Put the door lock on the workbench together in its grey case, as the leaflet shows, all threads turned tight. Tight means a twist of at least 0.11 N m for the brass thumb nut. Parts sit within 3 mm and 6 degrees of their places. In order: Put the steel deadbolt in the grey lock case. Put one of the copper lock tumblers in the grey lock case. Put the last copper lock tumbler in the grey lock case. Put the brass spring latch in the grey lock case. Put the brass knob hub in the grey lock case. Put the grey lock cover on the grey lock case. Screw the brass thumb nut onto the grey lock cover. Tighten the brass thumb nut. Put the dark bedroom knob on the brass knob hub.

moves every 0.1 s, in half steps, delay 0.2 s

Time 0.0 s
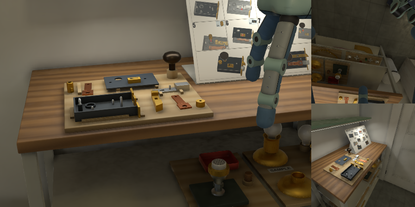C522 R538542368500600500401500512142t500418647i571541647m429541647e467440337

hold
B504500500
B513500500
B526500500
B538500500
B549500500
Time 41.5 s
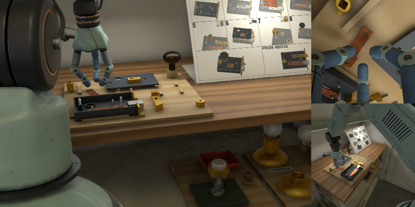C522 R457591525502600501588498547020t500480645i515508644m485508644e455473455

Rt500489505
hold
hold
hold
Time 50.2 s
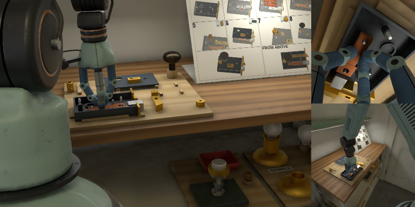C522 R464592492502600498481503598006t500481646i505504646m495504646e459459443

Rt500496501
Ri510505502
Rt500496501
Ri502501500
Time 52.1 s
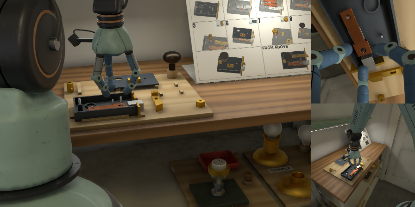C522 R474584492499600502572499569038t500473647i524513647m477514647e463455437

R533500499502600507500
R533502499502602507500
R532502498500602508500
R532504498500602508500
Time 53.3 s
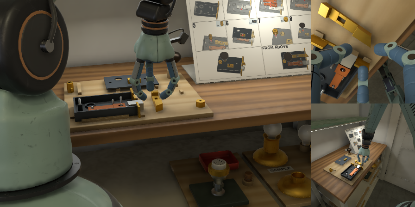C522 R496587492493599511510512401038t500473647i524513647m477514647e475457436

hold
hold
hold
R500500500500500500500t500488500i495497501m505497501
hold
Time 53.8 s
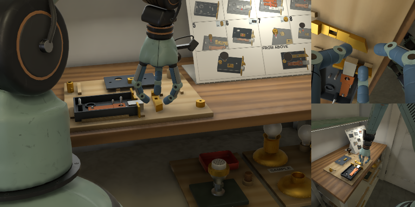C522 R498589492493599512494511401038t500473647i524513647m477514647e477459437

Rt500488500i495497501m505497501
Rt500489500i495497501m505497501
Ri494497500m506497500
Ri494497500m506496500
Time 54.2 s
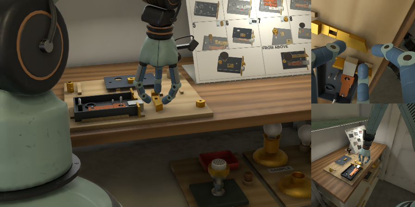C522 R498589492493599512493511401039t500461647i519511648m481511648e477459437

Ri492496498m508496498
Ri494496498m506496498
hold
hold
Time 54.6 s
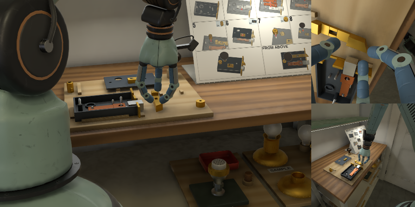C522 R498589492493599512494511401035t500454647i513508648m487507648e477459437

hold
Ri499500500
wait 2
R499510498
R497520495499500502500
R499522496
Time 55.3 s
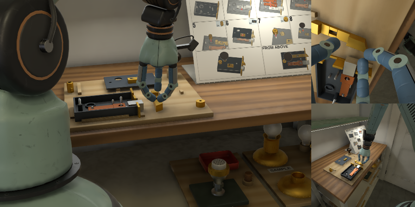C522 R498589492493599512494511401028t500454647i509505646m491505646e477459437

R501520498
R500516500
R500512500
hold
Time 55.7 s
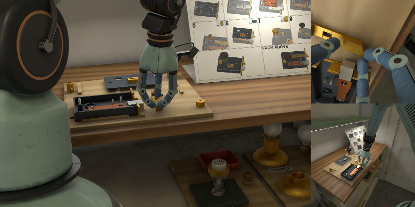C522 R498593491492599512493511401028t500454647i508505646m491505646e478461439

R500502500
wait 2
Rt500512499
hold
Rt500514499
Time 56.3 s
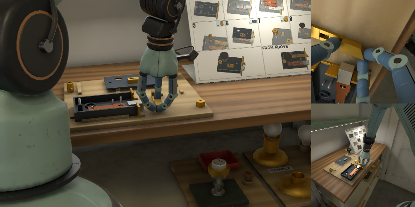C522 R498595491492599512493511401028t500454647i508505646m491505646e479462440

Rt500514499i500498500m501500500
Rt500515498i499496499m502500500
Rt500516497i498492498m503499500
Rt500516496i495489496m505498499
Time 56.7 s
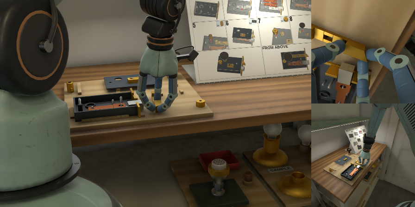C522 R498595491492599512493511401024t500463647i510508648m490505647e479462440

Rt500514495i494486495m506497498
Rt500512495i493485494m507496497
hold
hold
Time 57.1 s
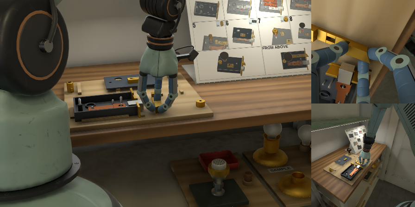C522 R498595491492599512493511401023t500467647i512509648m491506648e479462440

hold
R499486502500496500500
R499468502501486498500
R497450503499458498500
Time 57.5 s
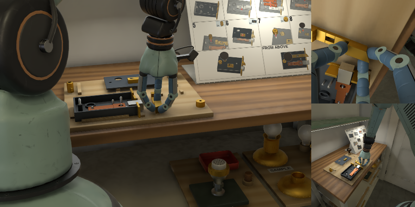C522 R498595491492599511494511401023t500466647i512508648m491505648e479462440

R494438509497426495500
R487438517497406495500
R481448526497398497500
R472470534496394501500
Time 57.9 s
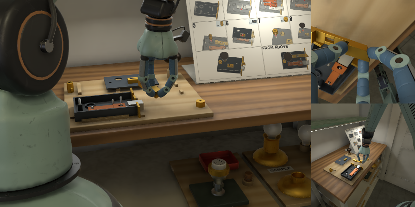C522 R496582493491599506542509410023t500466647i512508649m492505648e475457436

R464494540497394503500
R464516542498398506500
R467530539498408508500
R476538527498434508500
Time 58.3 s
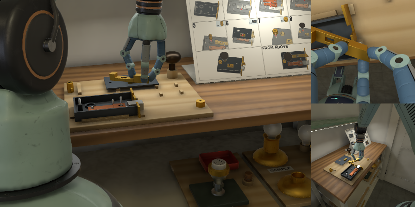C522 R490579499490599496590508457023t500466647i512508649m492505648e473459439

R488536513500458506500
R495522503501480502500
hold
hold
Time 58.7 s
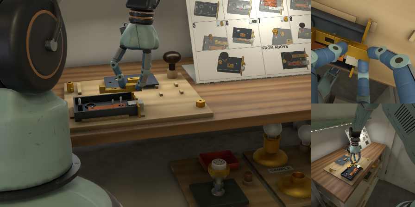C522 R486586504489599490599511500023t500466647i512508649m492505648e472467448

hold
R501500498507504498500
R497502495512504495500
R498502493509502496500
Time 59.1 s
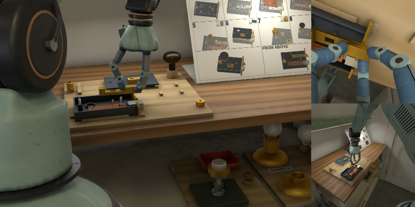C522 R486587504489599491599511500023t500466647i512508649m492505648e472467448

R499502498
hold
R499502502
R501500498
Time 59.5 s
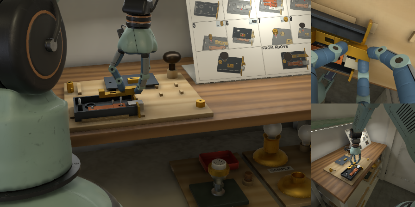C522 R485588503491600497600509499023t500466647i512508649m492505648e471465446

R501500496
hold
R500502500
hold
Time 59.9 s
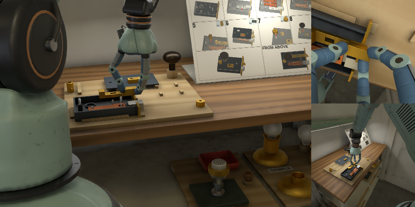C522 R485588503491600497600509499023t500466647i512508649m492505648e472465446

hold
R499498502
hold
R500500500
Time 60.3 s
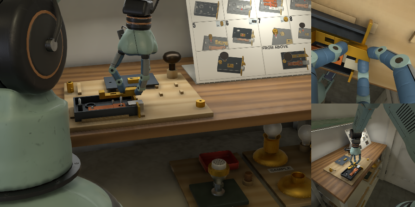C522 R485588503491600497600509499023t500466647i512508649m492505648e472465446

R500506500
R500512500
R500516500
R500516500
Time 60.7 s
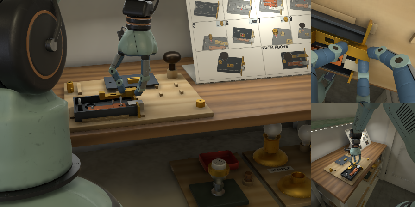C522 R485589503491600496600509499023t500466647i512508649m492505648e472466447

R500514500
R500510500
R500506500500502500500
R500504500
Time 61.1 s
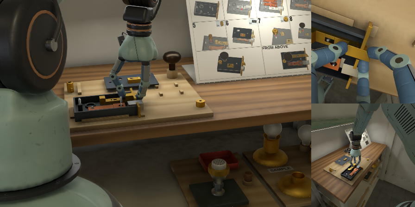C522 R485593503491600496600509499023t500466647i512508649m492505648e472467448

hold
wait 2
Rt500496500i505503500m499500499
Rt500494499m497501499
Rt500493500m495501500
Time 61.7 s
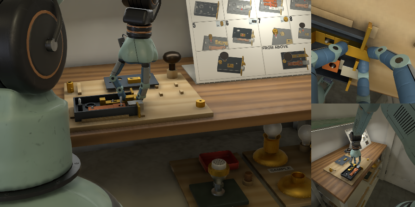C522 R485593503492600497600508499023t500467647i512508649m492505648e472468449

Rt500496500i505503499m496500499
Rt500501500i507504500m498500499
Rt500504500i505503501m501499499
Rm504498500
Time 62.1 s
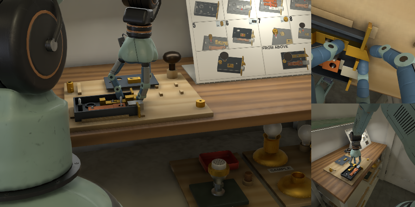C522 R485593503491600497600509499033t500460646i518511648m489506646e472468449

Rm506498500
Rm506498500
Rm506498500
hold
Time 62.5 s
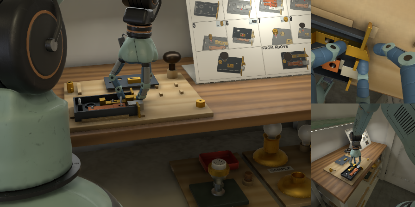C522 R485593503491600497600509499033t500464646i522514649m491505646e472468449

Rm504498499
Ri504502498m501500499
Rm500500498
Ri503501498m497502499
Ri500500498m497502499
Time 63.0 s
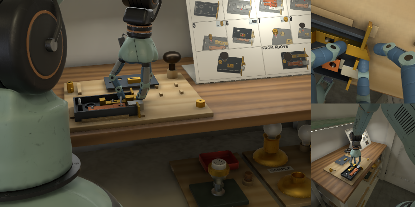C522 R485593503491600496600509499033t500464646i524514649m492505648e472468449

Ri499499499m497502500
Rm499501501
Rm501500501
Rm504497500
Rm505497500
Rm502498500
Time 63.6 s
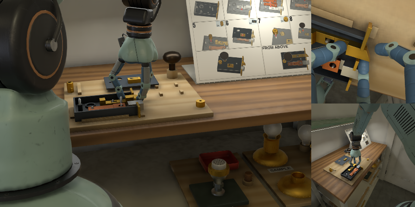C522 R485593503491600497600509499035t500464646i524514646m490506648e472468449

Rm500499500
Rm499500499
Rm498501499
R500498500t500506500i496498500m503498498
R500480500t500512500m502499499
R498460501t500506500i496497500m501499499
R488446507501498498500t500496500i496497500
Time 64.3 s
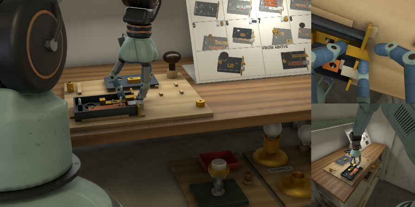C522 R485592503491600497600509499029t500468647i522513647m491505647e472467448

R471444517501496498500i496497500
R446454533501496498500t500507499i495497498m497502498
R424470544501494496500t500506500i498499500m491505500
R412486551501492496500t500512500
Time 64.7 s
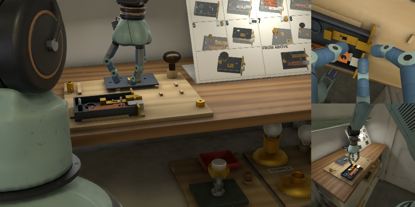C522 R481581506492600497600508500027t500466647i518510647m492505646e469463445

R409498552503492497500t500501499i497498499m498501500
R411506553503494495500t500505497i490494495m508495496
R414510551503494495500t500501500i499500500m501500500
R419514547503494497500t500507499i495498498m504498498
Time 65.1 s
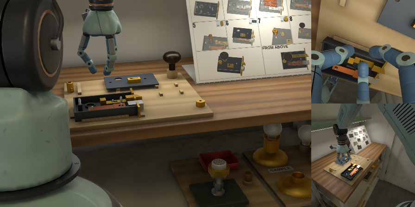C522 R462579517496600498600504506023t500476646i516509646m485508646e460464448

R429516541502494499500t500510498i493496497m507496496
R441518534506496500500t500501501i505503502m494503502
R451518526511496499500t500499502i507504503
R466520520504498499500m491505504
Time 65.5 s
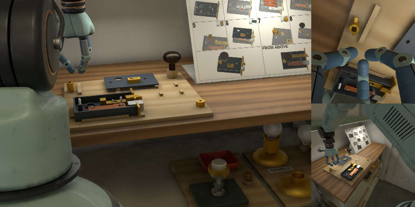C522 R445582526499600500599501510007t500484644i508505643m492505642e452471454

R478522513494498498500t500499501
R490516508
hold
hold
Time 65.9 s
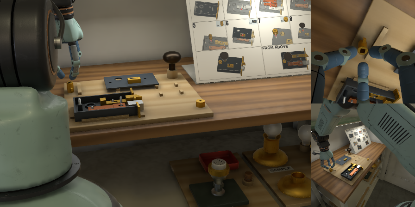C522 R439586530500600500599500512022t500481647i516510646m484509646e447476457

hold
R501508498500502500500
R501518496
R501520496
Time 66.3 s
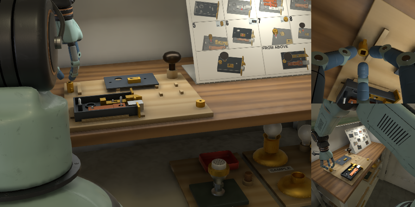C522 R439587530500600500599500512022t500481647i517510646m484509646e447477458

R501518498
R501516498
R500512500
R500506500
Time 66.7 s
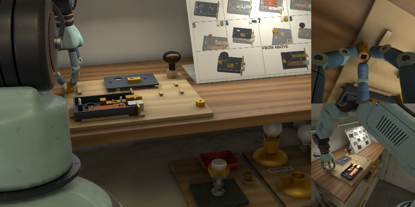C522 R439591529500600500599500511022t500481647i517510646m484509646e447478459

hold
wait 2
Rt500505500i496498500m504498500
hold
Rt500505500i496498500m504498500
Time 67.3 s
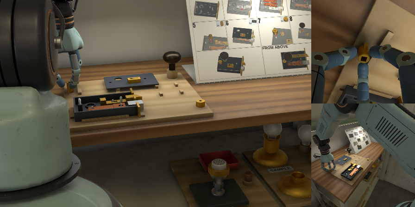C522 R439592529500600500599500511022t500481647i517510646m484509646e447479459

Rt500505500i496497500m504498500
Rt500503499i497498499m503498499
Rt500507496i491495495m509495495
Rt500511493i485491490m515491490
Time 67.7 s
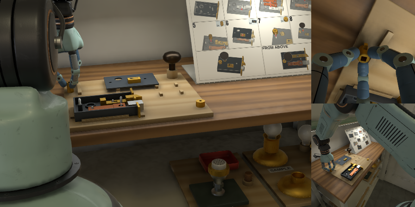C522 R439592529500600500599500511015t500486647i514508647m486508647e447479459

Rt500513493i484491490m517491490
Rt500512494
Rm516492491
hold
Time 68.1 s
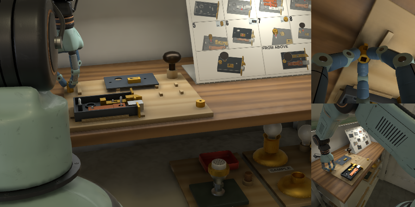C522 R439592529500600500599500511012t500487646i513507646m487507646e447479459

hold
R501486498
R502470494500502500500
R512460480499504502500
R523460463499508502500
R535466439500514500500
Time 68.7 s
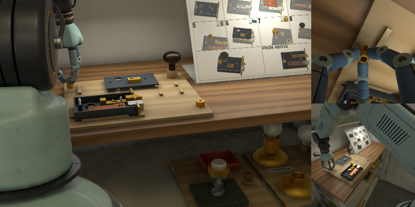C522 R439588528500600500599500510012t500487646i513507646m487507646e447477458

R544474423500518500500
R545482419500518500500
R544490421500518500500
R540500430498514499500
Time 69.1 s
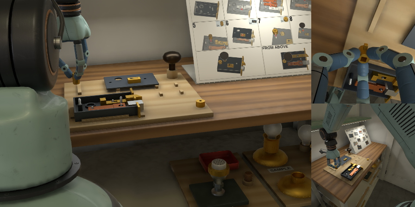C522 R448581512499600501600501498012t500487646i513507646m487507646e452462446

R533508440498512501500
R521518460
R513522476498504499500
R505516491
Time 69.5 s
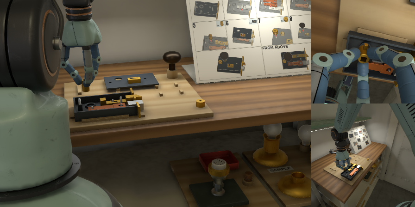C522 R455582501499600501599501489012t500487646i513507646m487507646e455457440

R501506498
hold
hold
R502506501501498498500
R501514502501496498500
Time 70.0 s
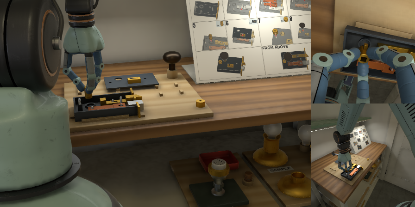C522 R456585499499600500599501488012t500487646i513507646m487507646e456457441

R501516502499494498500
R502514501
R500512500
R500510500
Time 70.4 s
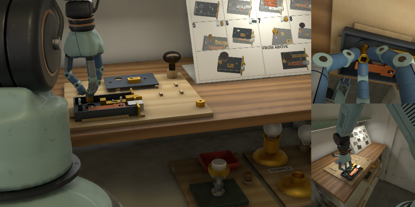C522 R457588499501600499600499491012t500487646i513507646m487507646e456459443

R500506500
R500504500
R500506500
R500506500
